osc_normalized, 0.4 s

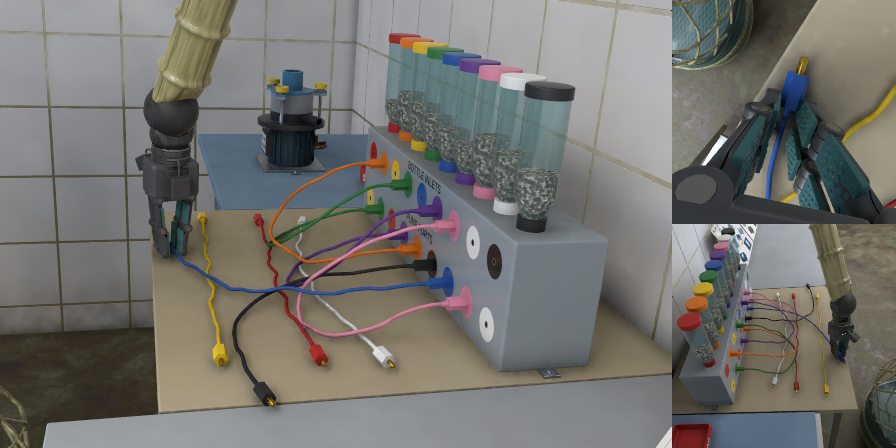R 502 -36 22, -1 5 -100, 98 20 0, 18. Base. Camera 327 -1335 503, 32 89 -32, 94 -32 5

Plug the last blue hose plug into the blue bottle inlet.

[0.125, -0.131, 0.348, 0.001, -0.004, -0.208, 0.85, 0.000, 0.000, 0.000]
